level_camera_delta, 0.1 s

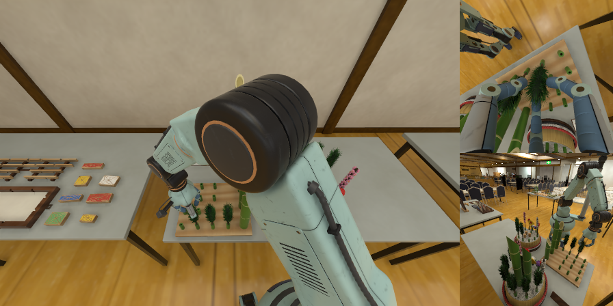R -144 610 283, 12 99 -7, -49 12 86, 37, tips 0 -26 147, 24 14 147, -23 13 147. Base. Camera 817, 0 73 68, 100 0 0

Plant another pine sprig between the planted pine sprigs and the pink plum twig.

R500500500500500500483t500514494i483490491m517490491
